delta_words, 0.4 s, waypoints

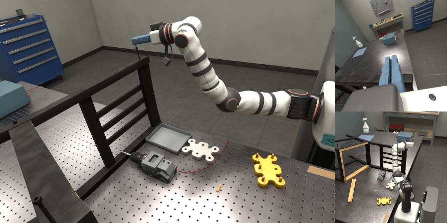R -136 229 800, -90 19 38, 40 5 92, 3. Camera 627, -5 56 82, 100 10 0

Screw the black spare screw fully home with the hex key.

R right 1 away 6 tipnear 4 ccw 40 tipleft 6 close 1
